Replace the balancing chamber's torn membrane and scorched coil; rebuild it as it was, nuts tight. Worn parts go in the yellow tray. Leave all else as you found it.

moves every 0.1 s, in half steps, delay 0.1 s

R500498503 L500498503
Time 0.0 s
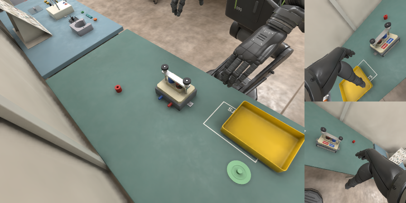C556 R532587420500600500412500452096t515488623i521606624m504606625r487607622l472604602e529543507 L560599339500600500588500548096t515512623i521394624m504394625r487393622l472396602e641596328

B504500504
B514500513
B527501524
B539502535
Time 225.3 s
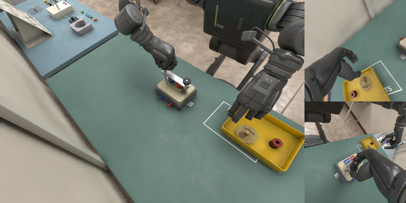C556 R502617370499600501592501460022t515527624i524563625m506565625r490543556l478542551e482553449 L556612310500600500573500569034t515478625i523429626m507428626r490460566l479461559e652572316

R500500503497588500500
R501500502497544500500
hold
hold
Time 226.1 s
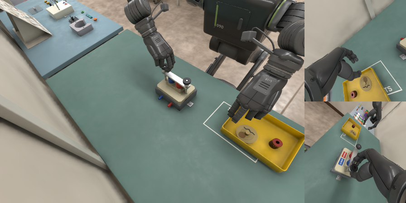C556 R503617370500600500561500421023t514526624i524564625m505565625r490543556l478542551e482548462 L556612310500600500573500569034t515478625i523429626m507428626r490460566l479461559e652572316

R498496501500468500500t500499500i500502500m500502500
R498498501500438500500t500498500i500502500m500502500
R500498503500410500500t500497500i500503500m500503500
R500498503500394500500t500497500i500503500m500503500
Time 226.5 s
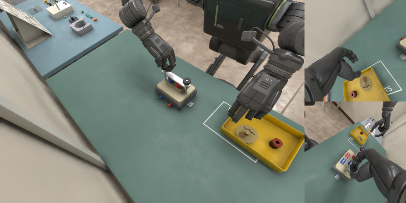C556 R502616370500600500584500445027t514524624i524566625m505568625r490543556l478542551e479554458 L556611310500600500573500569034t515478625i523429626m507428626r490460566l479461559e652572316

R501498502500390500500
R501498502500390500500i500502500m500502500r500499502l500499501e525528400
R501498502500392500500i500502500r500498506l500498505e540510403
R503496503501390502500t501500500m501501500r500498504l500499504
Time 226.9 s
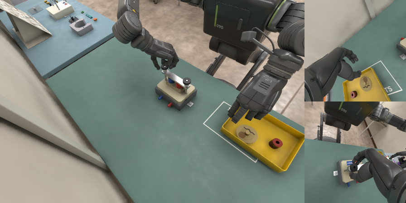C556 R502617370500600500598500522033t514522624i524570625m506571625r490543557l478541551e480563440 L556612310500600500573500569034t515478625i523429626m507428626r490460566l479461559e652572316

R503496503501390502500r500498506l501499506
R500500503501390502500r500499505e550498434
R498498501498392501500l501499504e564460449
R501496502500390503500r500500502l500500502e569442465
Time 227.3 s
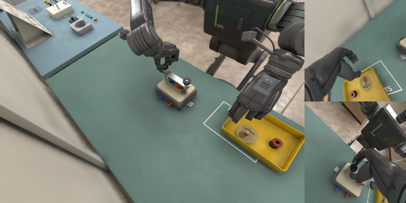C556 R502617370501600500552500585034t515522624i524571625m506571625r490540564l479539558e489564424 L556612310500600500573500569034t515478625i523429626m507428626r490460566l479461559e652572316

R501494504500390503500r500500501e552452481
R501498504501392502500r500500501
R498500504500392500500e510476510
R498498501500392500500
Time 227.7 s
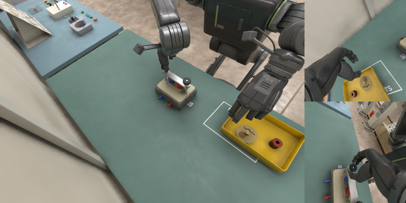C556 R502616370500600500475500597034t515522624i524571625m506571625r490540566l478539559e499555420 L556612310500600500573500569034t515478625i523429626m507428626r490460566l479461559e652572316

R500496503500392500500
R503498503500392500500e483476542
R500498503500390500500
R500498503500392500500
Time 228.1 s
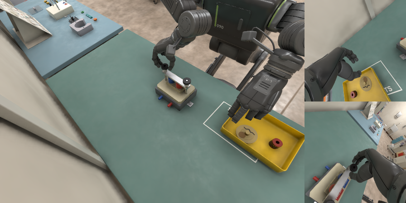C556 R502616370500600500413500549034t515522624i524571625m506571625r490540566l478539559e497550427 L556611310500600500573500569034t515478625i523429626m507428626r490460566l479461559e652572316

R500498503499394498500e457498571
R500498503499392498500
R500498503500390500500
R500498503500390500500e445532588
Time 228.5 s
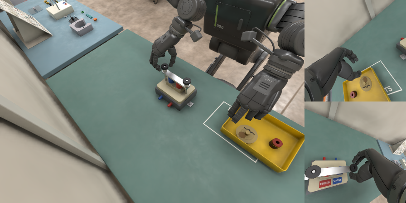C556 R502616370501600500404501471034t515522624i524571625m506571625r490540566l478539559e488549442 L556612310500600500573500569034t515478625i523429626m507428626r490460566l479461559e652572316

R501498504500394500500
R501498504500394500500
R500498503499402498500
R498498501499436498500e477536542
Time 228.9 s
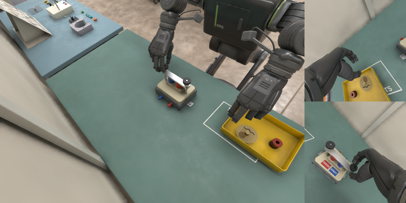C556 R503616371500600501453501412034t515522624i524571625m506571625r490540566l478539559e477558460 L556612310500600500573500569034t515478625i523429626m507428626r490460566l479461559e652572316

R498498501499476498500
hold
R501500502500500500500
hold
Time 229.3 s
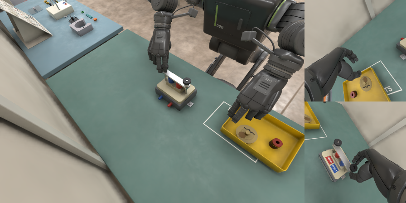C556 R502616370500600500471500404034t515522624i524571625m506571625r490540566l478539559e474562465 L556612310500600500573500569034t515478625i523429626m507428626r490460566l479461559e652572316

Rt500502500i500499500m500498500
Rt500505500i500496501m500495500
R500498503m500495500
Rt500505500i500495500m500495500
Rt500504500i500493500m500495500
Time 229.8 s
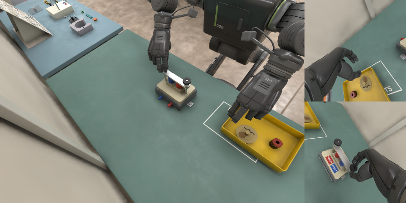C556 R502616370500600500471500404027t515526624i524568626m506567625r490540566l478539559e474562465 L556612310500600500573500569034t515478625i523429626m507428626r490460566l479461559e652572316

Rt500499500m500499500
R500498503500502500500t500503499i499498499m500498499
R500498503500512500500t501509498i499497498m500496498r500500498l501500498
R501498504500528500500t501513497i499496498m500494498r500500497
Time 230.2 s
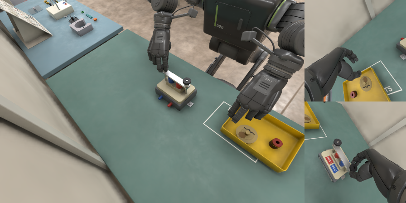C556 R502616370500600500471500404025t515526625i524565626m507566626r490540566l478539559e474562465 L556612310500600500573500569034t515478625i523429626m507428626r490460566l479461559e652572316

R501498504500560500500t501510498m500496498l501500497
R501498502500590500500i499495499m499495498r500500497e538448436
R501498502500606500500r500500497l501500498
R501498502500608500500r500500497l500500498
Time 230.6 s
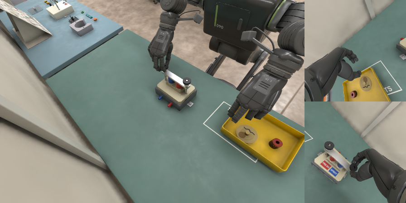C556 R502616370501600500435501424023t515528624i524565625m507566625r490540563l479539557e478556457 L556612310500600500573500569034t515478625i523429626m507428626r490460566l479461559e652572316

R500498503500608500500e558466410
R500498503500610500500t501511497i499494498m500494498r500500497l500500498
R500498503501610502500t502512497l500501498
R500498503501610502500r500501497l500501498
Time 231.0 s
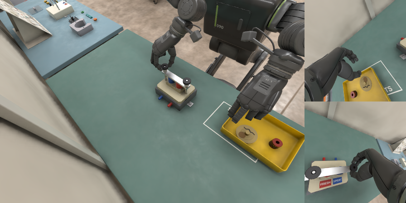C556 R502616370501600500400501493022t515528624i524565625m506565625r490540560l479539554e490548439 L556612310500600500573500569034t515478625i523429626m507428626r490460566l479461559e652572316

R500498503500608500500i498494498m500494498l500501498e540510435
R500498503498608501500t502513497
R501498504498608501500i499493499r499501499l500501499
R501498504500608500500
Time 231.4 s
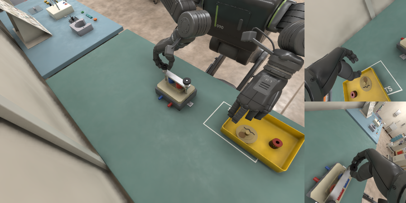C556 R502617370500600500426500567022t515528624i524565625m506565625r490541557l478541552e498550425 L556612310500600500573500569034t515478625i523429626m507428626r490460566l479461559e652572316

R500498503500610500500i499493498r500502499e505528471
R500498503500608500500
R501498504500608500500
R499498506499608498500e479512509
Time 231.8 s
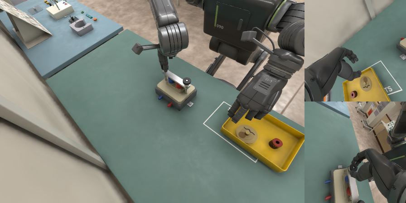C556 R502616370500600500497500600022t515528624i524565625m506565625r490543556l478541551e499556419 L556611310500600500573500569034t515478625i523429626m507428626r490460566l479461559e652572316

R501498504500608500500t501511497i499494498m500495498
R501498504500608500500t502512496m500494498
R501498504500606500500t502513496e444516558
R501498504498608501500e438514576
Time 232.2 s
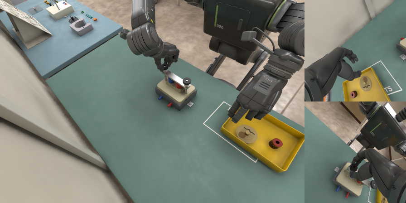C556 R502617370500600500570500572022t515527624i524564625m506565625r490543556l478541551e493557424 L556612310500600500573500569034t515478625i523429626m507428626r490460566l479461559e652572316

R500498503497608500500
R501498504499610498500
R501498504500610500500
R500498503500608500500
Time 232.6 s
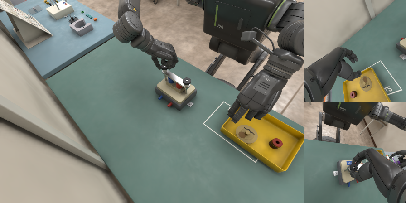C556 R502617370500600500600500499022t515528624i524564625m506565625r490543556l478541551e482557442 L556612310500600500573500569034t515478625i523429626m507428626r490460566l479461559e652572316

R500498503498608501500e493474590
R501498504498604501500e498478581
R501498504497568500500
R501496502497530500500
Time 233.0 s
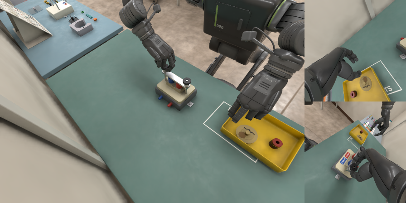C556 R502617370500600501571501430022t515528624i524565625m506565625r490543556l478541551e481551460 L556612310500600500573500569034t515478625i523429626m507428626r490460566l479461559e652572316

R501498502
hold
Rt502511498m500495498
R501498502501498502500t501505499i499498499m500498499
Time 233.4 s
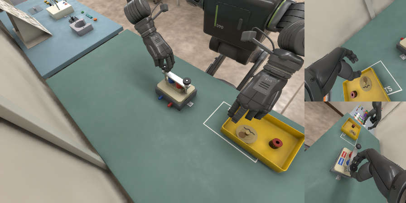C556 R502617370500600500561500421022t515528624i524565625m506565625r490543556l478541551e482549463 L556612310500600500573500569034t515478625i523429626m507428626r490460566l479461559e652572316

Rt500499500i500501500m500501500
R500498503500488500500
R500498503500474500500t500499500i500502500m500502500
R500498503500444500500t500498500i500502500m500502500
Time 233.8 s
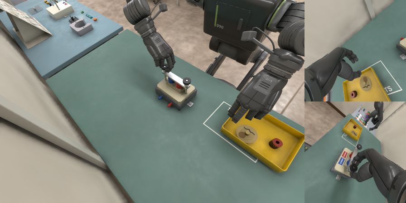C556 R502617370500600500566500425025t515526624i524566625m506566625r490543556l478541551e482549462 L556612310500600500573500569034t515478625i523429626m507428626r490460566l479461559e652572316

R503498503500414500500t500496500i500504500m500504500
R500498503500396500500i500503500
R501498502500392500500t500499500m500503500r500498502l500499502
R501498502500390500500i500501500r500498506l500499503
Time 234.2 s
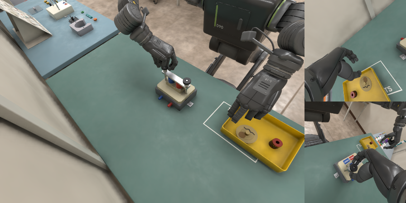C556 R502617370499600500598500478033t515522624i524570625m506570625r490543556l478541551e478559451 L555612310500600500573500569034t515478625i523429626m507428626r490460566l479461559e652572316

R501498502500390500500r500500505
R501498502501392502500i499501500r500499503l501499505
R503500503501392502500r500500502
R501500504501390502500t500499500l500500503e552492430
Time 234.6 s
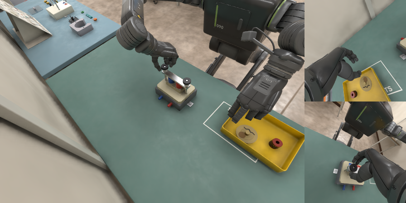C556 R502617370500600499578500563033t515523624i524571625m506572625r490541562l479539557e485567428 L556612310500600500573500569034t515478625i523429626m507428626r490460566l479461559e652572316

R500498503501390502500r499500503l500500502e568454448
R500496503500392503500e572436462
R500496503500390503500r500500502e558448476
R500498503501390502500r500500502l501500501
